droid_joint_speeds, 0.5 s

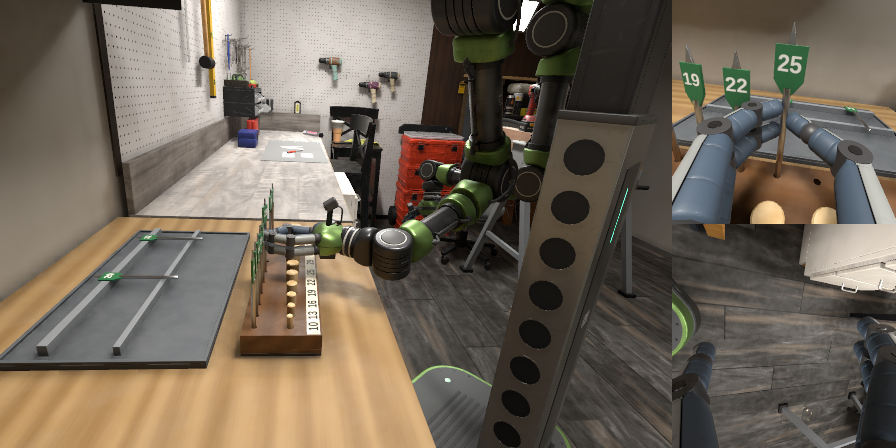R joints 5 -10 100 12 -106 19, 416 -230 691, 37 -5 -93, 84 -41 36, 126, tips 0 -75 146, 12 74 147, -12 74 147. L joints 88 -33 111 96 -72 -14, 269 519 902, 55 83 3, 83 -55 1, 2, tips 0 10 145, 12 -9 147, -12 -9 146. Torso joints 595. Base. Camera -289 910 1177, 66 -67 -34, -70 -71 6

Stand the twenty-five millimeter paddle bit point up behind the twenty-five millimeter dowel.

[0.00, 0.00, 0.00, 0.00, 0.00, 0.00, 0.00, 0.000, 0.000, 0.000, 0.000, 0.000, 0.000, 0.000, 0.000, 0.000, 0.00, 0.01, -0.03, 0.01, 0.00, -0.02, 1.00, 0.000, 0.000, 0.000, 0.000, 0.000, 0.000, 0.000, 0.000, 0.000, 0.000, 0.000, 0.000, 0.000]
